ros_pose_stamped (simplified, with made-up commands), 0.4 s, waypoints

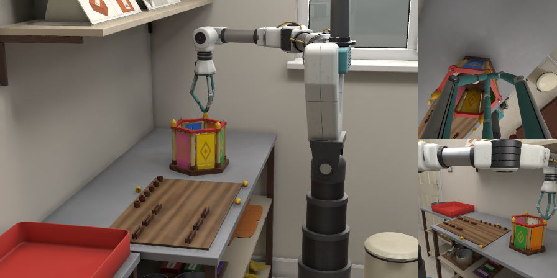R 558 -584 208, 0 0 -100, -99 -17 0, 0, tips 0 -5 199, 6 3 198, -4 3 198. Base. Camera -194 1854 793, 28 -92 -27, -96 -29 -1
pose: {position: {x: 0.5582, y: -0.5835, z: 0.2078}, orientation: {x: -0.764, y: 0.646, z: 0.001, w: 0.001}}
gripper: {position: 0.0000}
thumb: {thumb_x: 0.0000, thumb_y: -0.0050, thumb_z: 0.1986}
index: {index_x: 0.0057, index_y: 0.0028, index_z: 0.1983}
middle: {middle_x: -0.0040, middle_y: 0.0027, middle_z: 0.1976}
base: {forward: 0.0000, left: 0.0000, turn_left: 0.000}

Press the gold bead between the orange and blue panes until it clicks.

pose: {position: {x: 0.5578, y: -0.5833, z: 0.2085}, orientation: {x: -0.764, y: 0.646, z: 0.001, w: 0.000}}
gripper: {position: 0.0363}
thumb: {thumb_x: 0.0000, thumb_y: -0.0260, thumb_z: 0.1996}
index: {index_x: 0.0220, index_y: 0.0126, index_z: 0.1991}
middle: {middle_x: -0.0214, middle_y: 0.0127, middle_z: 0.1993}
base: {forward: 0.0000, left: 0.0002, turn_left: 0.000}
